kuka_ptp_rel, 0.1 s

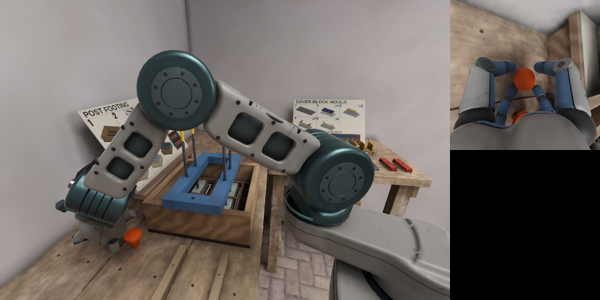R joints 8 -39 51 97 36 2 134, 757 69 46, 64 -29 -71, -41 -91 1, 56, tips 0 -37 158, 37 0 158, 0 37 158, -37 0 158. Torso joints 596. Base. Camera 235 330 470, 41 -83 -37, -90 -43 -3

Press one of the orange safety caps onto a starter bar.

GRIP(55.7)
